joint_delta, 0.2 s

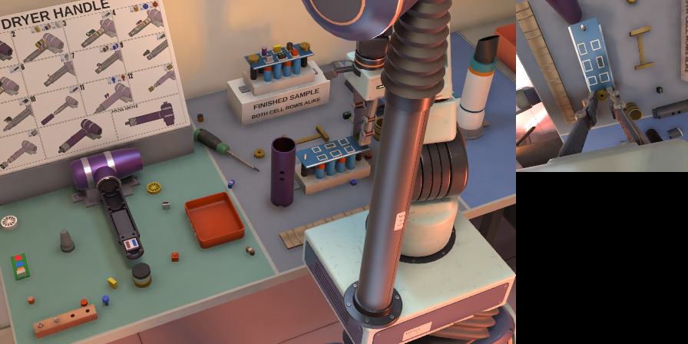R joints 13 25 -6 125 6 30 -114, 396 -122 106, 0 0 -100, 100 0 0, 22. Torso joints 346. Base. Camera -633 562 1125, 67 -29 -68, -39 -92 0

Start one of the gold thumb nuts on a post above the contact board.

R487506485501516495553478 B500500500
